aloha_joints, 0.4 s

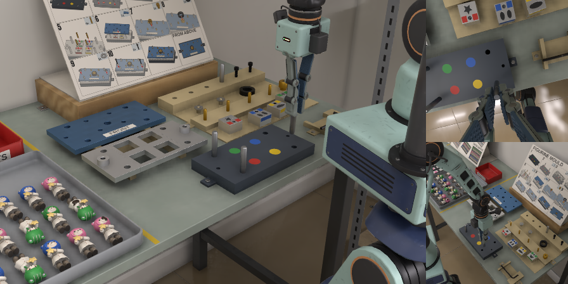R joints -1 14 11 142 -7 24 3, 322 61 920, 1 0 -100, 26 -97 0, 10. Torso joints 386. Base. Camera -579 741 1436, 77 -42 -48, -47 -88 2
[-0.021, 0.239, 0.197, 2.471, -0.115, 0.427, 0.052, 0.08, 0.386, 0.000, 0.000, 0.000]

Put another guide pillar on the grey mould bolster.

[-0.035, 0.264, 0.187, 2.503, -0.131, 0.379, 0.073, 0.00, 0.386, 0.000, 0.000, 0.000]
